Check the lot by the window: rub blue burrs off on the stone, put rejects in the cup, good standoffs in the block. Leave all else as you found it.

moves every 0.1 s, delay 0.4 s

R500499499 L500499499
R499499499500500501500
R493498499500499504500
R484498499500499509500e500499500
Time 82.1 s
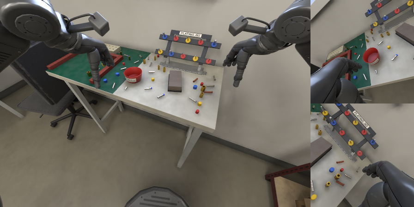C549 R568565343500600500510500599096t515488623i521606624m504606625r487607622l472604602e619557277 L459560336500600500490500401096t515512623i521394624m504394625r487393622l472396602e388544288

R472496498500498516500e501496499
R462493496499498523500e502496498
R453489493497498530500e501497499
R446482489494499537500e501496499
R442473485490500542500e503495498
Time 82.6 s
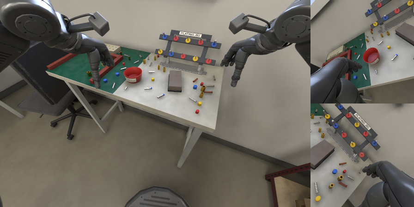C549 R564564343494600500509501600096t515488623i521606624m504606625r487607622l472604602e618557277 L459560336500600500490500401096t515512623i521394624m504394625r487393622l472396602e388544288

R441463481485501547500e502494498
R446454479480502549500e502495498
R454444479475504551500e502494498
R463439482470504551500e502495498
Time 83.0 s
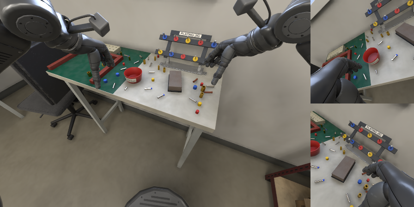C549 R545560340456590494505508600096t515488623i521606624m504606625r487607622l472604602e619556276 L459560336500600500490500401096t515512623i521394624m504394625r487393622l472396602e388544288

R475436488466504550500e502495498
R487438495465504547500e502494497
R497443501465504543500e502497498
R504450505467503538500e502498498
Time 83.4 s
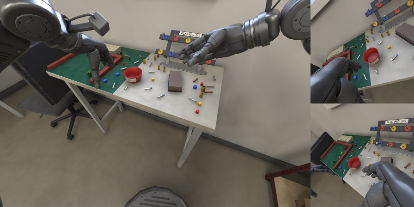C549 R521541331411540479494535593096t515488623i521606624m504606625r487607622l472604602e620553276 L459560336500600500490500401096t515512623i521394624m504394625r487393622l472396602e388544288

R509460508471502532500e501498499
R510468510475502527500e501496498
R510478509481501520500e500498499
R507486506488500513500
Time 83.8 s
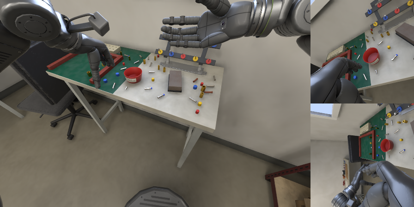C549 R514513329407467483465563569096t515488623i521606624m504606625r487607622l472604602e621550275 L459560336500600500490500401096t515512623i521394624m504394625r487393622l472396602e388544288

R504494503494500507500
hold
hold
hold
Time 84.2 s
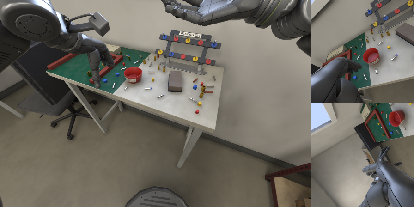C549 R518499334427432504441566546096t515488623i521606624m504606625r487607622l472604602e621549274 L459560336500600500490500401096t515512623i521394624m504394625r487393622l472396602e388544288

hold
hold
R500498498
R500498497
hold
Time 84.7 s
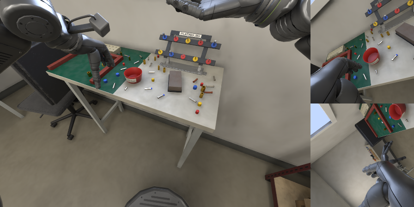C549 R519498335431428508437565542096t515488623i521606624m504606625r487607622l472604602e621550274 L459560336500600500490500401096t515512623i521394624m504394625r487393622l472396602e388544288

hold
hold
hold
R501498499499500501500
R502495500498501503500
